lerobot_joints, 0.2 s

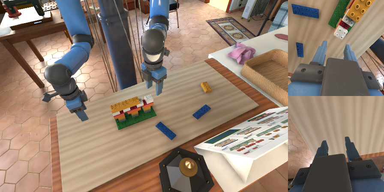R joints 21 -5 112 0 -107 -108, 380 -330 896, 0 0 -100, 100 -4 0, 48. L joints -32 13 100 0 -113 -41, 441 -11 949, 0 -1 -100, -95 -30 0, 48. Torso joints 762. Base. Camera 857 -210 1432, -62 22 -75, 41 91 -7
{"right_j1.pos": 20.9, "right_j2.pos": -4.7, "right_j3.pos": 111.9, "right_j4.pos": 0.1, "right_j5.pos": -107.3, "right_j6.pos": -108.4, "right_grip.pos": 51, "left_j1.pos": -32.0, "left_j2.pos": 13.1, "left_j3.pos": 100.2, "left_j4.pos": 0.4, "left_j5.pos": -112.9, "left_j6.pos": -40.6, "left_grip.pos": 51, "t1.pos": 761.7, "forward.pos": 0.0, "left.pos": 0.0, "turn_left.pos": 0.0}

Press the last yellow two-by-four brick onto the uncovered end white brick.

{"right_j1.pos": 20.9, "right_j2.pos": -4.6, "right_j3.pos": 111.8, "right_j4.pos": 0.1, "right_j5.pos": -107.3, "right_j6.pos": -108.4, "right_grip.pos": 51, "left_j1.pos": -24.0, "left_j2.pos": 8.4, "left_j3.pos": 104.7, "left_j4.pos": -0.2, "left_j5.pos": -112.8, "left_j6.pos": -36.3, "left_grip.pos": 51, "t1.pos": 761.7, "forward.pos": -0.1, "left.pos": 0.0, "turn_left.pos": 0.0}
